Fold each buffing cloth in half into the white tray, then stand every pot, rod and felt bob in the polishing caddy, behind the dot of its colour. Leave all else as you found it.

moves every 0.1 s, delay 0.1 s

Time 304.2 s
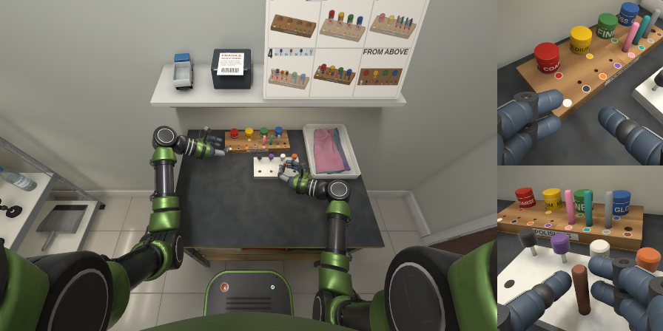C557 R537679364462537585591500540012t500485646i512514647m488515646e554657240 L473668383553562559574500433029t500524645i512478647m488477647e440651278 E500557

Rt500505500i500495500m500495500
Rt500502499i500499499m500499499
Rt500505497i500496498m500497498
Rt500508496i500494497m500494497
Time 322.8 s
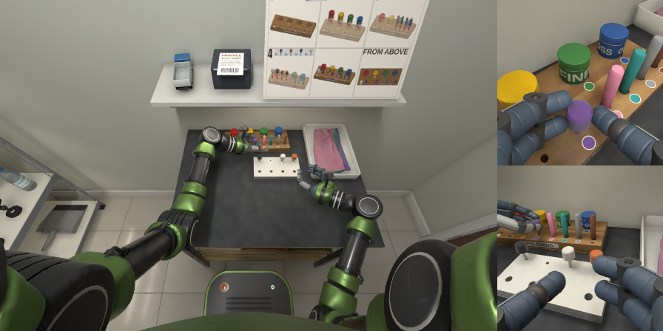C557 R553666351468531589594500534022t500479646i512519647m488519647e547656231 L506681400554555564574504433017t500518646i512484647m488483647e451645290 E500557

Lt500503500i500496500m500497500
Lt500504500i500495500m500496500
Lt500505500i500494500m500495500
hold
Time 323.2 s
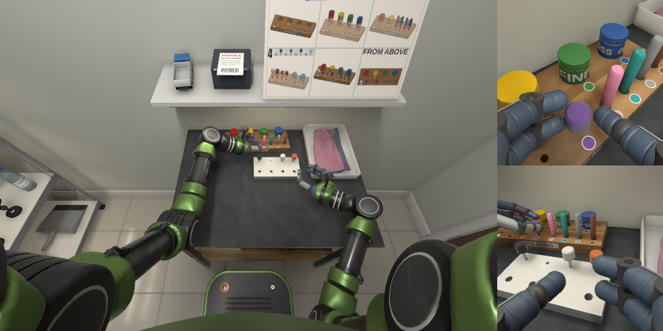C557 R553666351468531589594500534022t500479646i512519647m488519647e547656231 L506681400554555564574504433025t500521646i512480647m488479647e451645290 E500557

hold
hold
hold
hold
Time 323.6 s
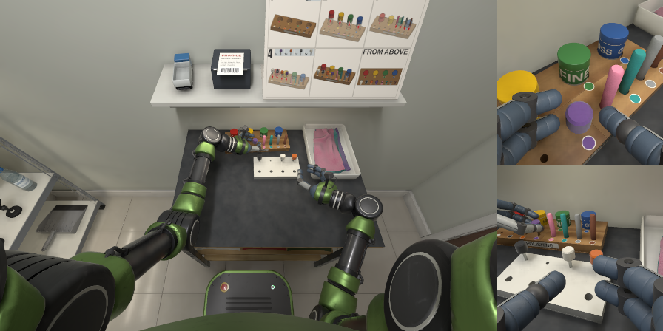C557 R553666351468531589594500534022t500479646i512519647m488519647e547656231 L506681400554555564574504433031t500524646i512477647m488476647e451645290 E500557

L499497499
L498494499
L498488499
L498483498
